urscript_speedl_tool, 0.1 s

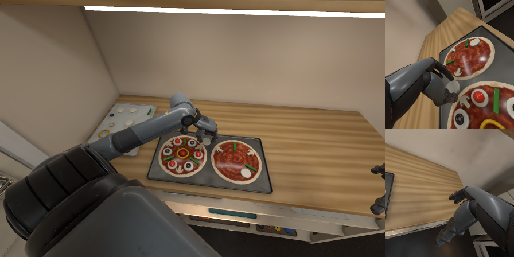R 446 358 129, 0 100 0, 71 0 71, 96, tips 17 -13 122, 29 106 123, 6 107 125, -18 107 121. L 63 528 410, 0 100 0, -99 0 -12, 20, tips 16 -20 124, 26 -70 125, 6 -44 66, -13 -41 59. Base. Head 38 48. Camera 1452, 0 74 67, 100 0 0

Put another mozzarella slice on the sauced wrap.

speedl(in_tool([0.000, 0.000, 0.000, 0.00, 0.00, 0.00]), a=5) # right
rq_move(0) # right
set_thumb([0.000, 0.000, 0.000]) # right
set_index([0.000, 0.000, 0.000]) # right
set_middle([0.000, 0.000, 0.000]) # right
set_ring([0.000, 0.000, 0.000]) # right
speedl(in_tool([0.105, -0.270, 0.009, 0.01, -0.03, 0.35]), a=5) # left
rq_move(240) # left
set_thumb([0.000, 0.000, 0.000]) # left
set_index([0.000, 0.000, 0.000]) # left
set_middle([0.000, 0.000, 0.000]) # left
set_ring([0.000, 0.000, 0.000]) # left
set_base([0.000, 0.000, 0.00])
set_head([0.00, 0.00])
